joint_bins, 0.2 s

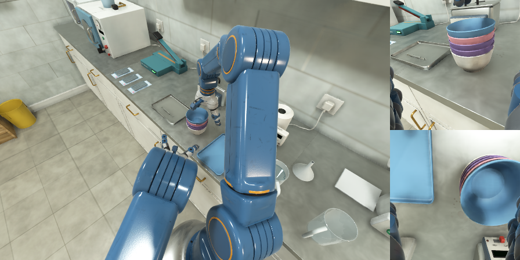R joints 21 27 -16 92 -12 51 -28, 419 -474 176, 0 0 -100, 100 0 0, 115, tips 0 -72 115, 15 71 117, -15 71 117. L joints -67 86 -26 106 1 -75 100, 411 -307 104, 57 -82 -12, -82 -56 -10, 115, tips 0 72 116, 15 -71 117, -15 -71 117. Torso joints 228. Camera 37 -53 719, 48 -44 -76, -68 -73 0

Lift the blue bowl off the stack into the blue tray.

127 145 131 100 132 140 130 255 128 128 128 128 128 128 128 128 128 129 143 133 94 136 148 123 255 128 128 128 128 128 128 128 128 128 129
